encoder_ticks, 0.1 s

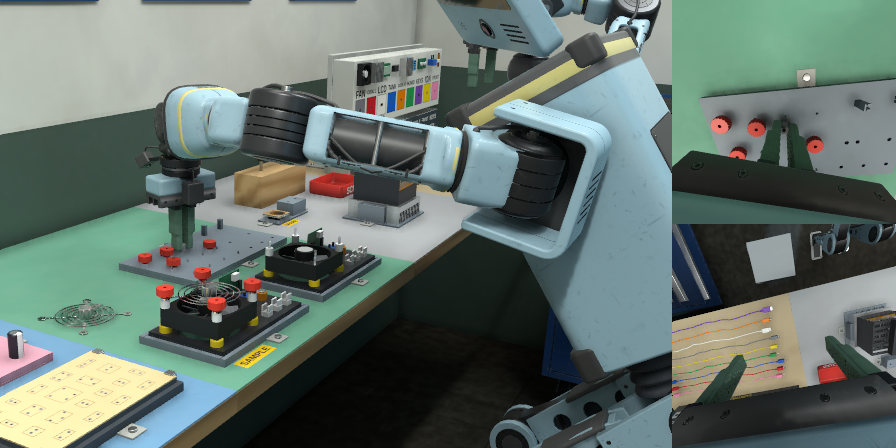R joints 45 126 4 102 128 -96 12, 376 -480 273, 0 0 -100, 0 100 0, 110. L joints 135 28 -111 63 -74 81 13, 658 249 30, 0 0 -100, -32 -95 0, 10. Torso joints 296. Base. Camera -185 1335 470, 43 -86 -28, -89 -46 4
2561,3481,2088,3212,3506,953,2185,110,3586,2371,789,2768,1204,2971,2198,10,296,0,0,2048

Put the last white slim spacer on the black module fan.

2560,3480,2088,3214,3504,953,2187,110,3624,2401,775,2833,1216,2975,2226,0,296,0,0,2048
